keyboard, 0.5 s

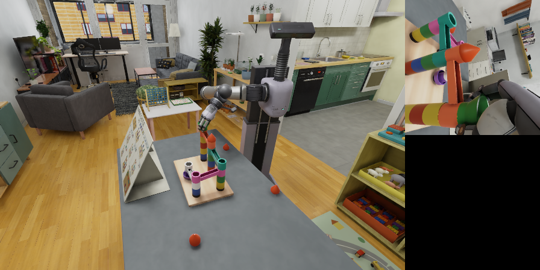R 4 431 830, -37 92 10, -46 -9 -88, 27, tips 10 18 104, 19 58 105, 4 58 105, -9 37 47. Base. Camera 636, 0 49 87, 100 0 0

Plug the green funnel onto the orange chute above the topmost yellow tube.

> r6 z17 thumb -3 -22 2 index 0 16 1 middle 0 16 1 ring 0 -1 2
